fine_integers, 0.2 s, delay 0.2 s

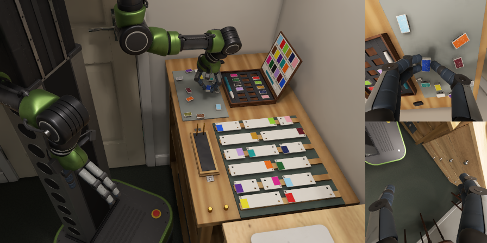R 179 -233 1024, 36 -4 -93, 93 -9 36, 126, tips 0 -75 146, 12 74 147, -12 74 147. L 266 430 874, 5 5 -100, -98 -18 -6, 15, tips 0 17 145, 12 -16 146, -12 -15 146. Base. Camera 536 -556 1708, -25 65 -71, 93 38 2
17948,-23265,102385,21118,19115,3530,12610,0,-7486,14558,1151,7369,14672,-1152,7369,14672,26587,43040,87386,-23559,19645,-149,1534,0,1667,14511,1151,-1628,14645,-1151,-1527,14645,0,0,0

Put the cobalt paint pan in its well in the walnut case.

17942,-23275,102381,21123,19121,3517,12610,0,-7483,14560,1152,7360,14675,-1152,7360,14675,32595,44188,87648,-17659,25571,30,75,0,1217,14376,1152,-1313,14505,-1151,-1158,14477,-3,-1,0
